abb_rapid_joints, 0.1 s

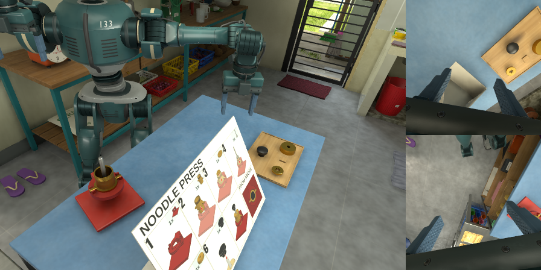R joints 131 41 -94 115 -52 97 -104, 326 -133 349, 0 0 -100, 0 100 0, 110. L joints 121 81 -107 92 95 -103 10, 400 499 234, 0 0 -100, 1 100 0, 75. Torso joints 448. Base. Camera 1084 329 662, -79 8 -61, 5 100 7
T_ROB_R: MoveAbsJ [131.0,40.7,-93.8,114.8,-52.0,97.5,-104.3], vmax, fine, tool0;
T_ROB_R: g_MoveTo 110.0;
T_ROB_L: MoveAbsJ [120.7,81.4,-107.0,92.0,95.0,-103.1,10.0], vmax, fine, tool0;
T_ROB_L: g_MoveTo 75.2;
Set_torso [447.6];
Set_base [0.0,0.0,0.0];

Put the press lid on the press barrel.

T_ROB_R: MoveAbsJ [131.0,40.6,-93.8,114.8,-52.0,97.5,-104.2], vmax, fine, tool0;
T_ROB_L: MoveAbsJ [120.1,85.4,-105.6,86.9,91.4,-104.5,2.7], vmax, fine, tool0;
Set_base [0.1,0.0,0.0];
